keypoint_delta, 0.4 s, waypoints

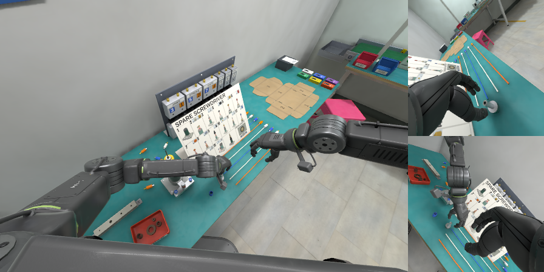R 193 446 260, 0 100 0, -83 0 56, 31, tips 13 18 105, 20 61 105, 5 61 105, -8 34 56, -18 33 50. L 82 628 286, 0 100 0, -70 0 -72, 36, tips 13 -15 105, 20 -64 105, 5 -64 105, -8 -34 56, -18 -33 50. Base. Head 4 52. Camera 703, 0 79 61, 100 0 0

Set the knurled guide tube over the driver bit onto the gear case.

R500500500496500502503500497t500500500i500500500m500500500l500500500 L498561500498500497504500504t500500500i500501500m500500500r500500500l500500500 B500500500 E500500
